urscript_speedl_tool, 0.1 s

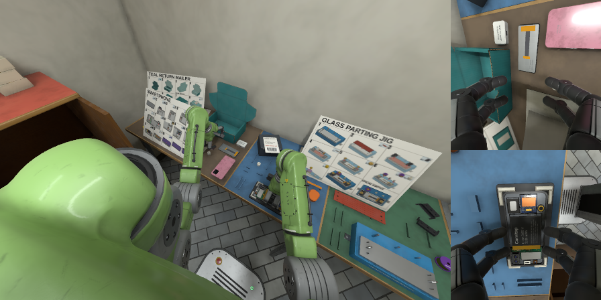R 218 655 283, 0 100 -2, -54 -2 -84, 55, tips 18 -36 136, 18 35 136, -18 35 136, -18 -35 136. L -53 596 578, 24 90 37, -49 44 -76, 59, tips 18 37 138, 18 -37 138, -18 -38 138, -18 38 138. Base. Camera 695, 0 76 65, 100 0 0

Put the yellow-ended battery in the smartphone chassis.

speedl(in_tool([0.000, 0.000, 0.000, 0.00, 0.00, 0.00]), a=5) # right
rq_move(143) # right
set_thumb([0.000, 0.000, 0.000]) # right
set_index([0.000, 0.000, 0.000]) # right
set_middle([0.000, 0.000, 0.000]) # right
set_ring([0.000, 0.000, 0.000]) # right
speedl(in_tool([0.000, 0.000, 0.000, 0.00, 0.00, 0.00]), a=5) # left
rq_move(136) # left
set_thumb([0.000, 0.000, 0.000]) # left
set_index([0.000, 0.000, 0.000]) # left
set_middle([0.000, 0.000, 0.000]) # left
set_ring([0.000, 0.000, 0.000]) # left
set_base([0.000, 0.000, 0.00])
